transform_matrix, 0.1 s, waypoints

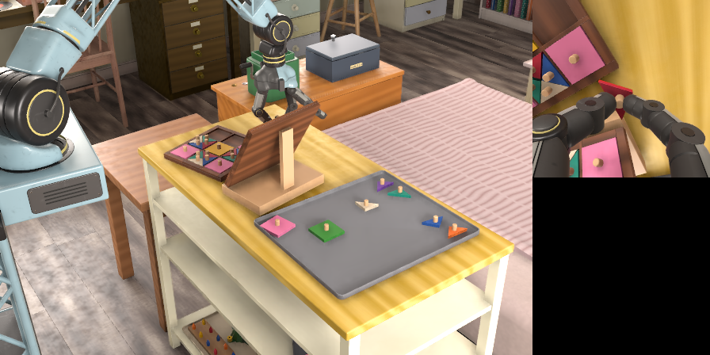R 727 271 100, 1 0 -100, 99 -15 1, 6, tips 0 -18 176, 30 126 156, 0 11 178, -30 126 156. Base. Camera -34 -1352 983, 35 79 -51, 90 -43 -4
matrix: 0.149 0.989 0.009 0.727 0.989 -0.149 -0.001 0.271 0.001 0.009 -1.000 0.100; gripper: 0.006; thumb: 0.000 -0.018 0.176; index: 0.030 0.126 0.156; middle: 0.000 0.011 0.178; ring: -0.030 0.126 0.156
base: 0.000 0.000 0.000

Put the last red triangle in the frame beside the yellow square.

matrix: 0.165 0.986 0.006 0.670 0.986 -0.165 0.000 0.326 0.001 0.006 -1.000 0.092; gripper: 0.000; thumb: 0.000 -0.009 0.173; index: 0.030 0.128 0.154; middle: 0.000 -0.001 0.173; ring: -0.030 0.128 0.153
